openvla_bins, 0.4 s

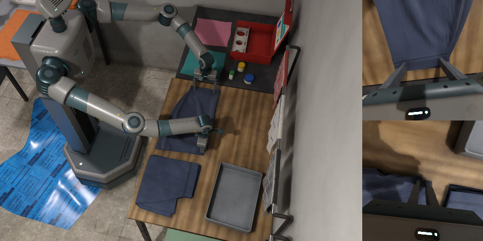R 119 155 1825, 3 54 84, -22 82 -53, 18. L 143 -189 2045, 2 55 84, -98 -17 14, 108. Base. Camera 2436, -2 -54 -84

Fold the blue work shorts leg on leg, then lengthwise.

128 129 128 128 128 128 68 128 128 128 128 128 128 216 128 128 128
